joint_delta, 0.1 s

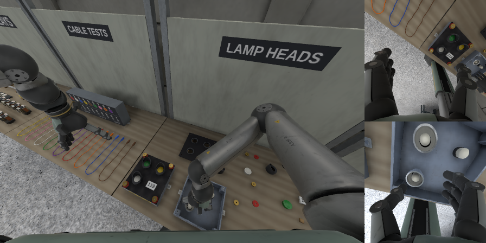R joints 81 12 -124 128 -65 -28 -65, 254 -68 102, 0 0 -100, -4 -100 0, 75, tips 0 -48 145, 23 44 147, 0 45 147, -23 44 147. L joints 149 63 -142 121 -81 22 -122, 425 382 390, -1 -1 -100, 17 -98 0, 126, tips 0 76 145, 23 -74 147, 0 -74 147, -23 -74 147. Torso joints 925. Base. Camera 135 3 802, 69 -1 -73, -1 -100 0

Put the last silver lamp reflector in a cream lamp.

R513610472540525475506498t500502500i500501500m500499500r500501500 L500499501501500500501500 B500500500
